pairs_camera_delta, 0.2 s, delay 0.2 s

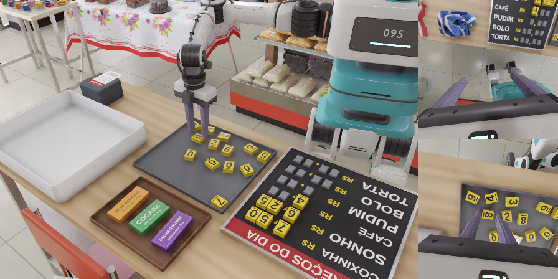R -36 -31 1149, 5 79 62, 80 34 -49, 44. L 595 -152 829, 4 79 61, -93 -19 31, 128. Base. Camera 1573, -5 -79 -61

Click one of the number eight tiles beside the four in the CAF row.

R: position x=-1 y=+4 z=+1 rotation rx=+0.0 ry=+0.0 rz=+0.2 | base forward=+0 left=+0 turn_left=+0.0
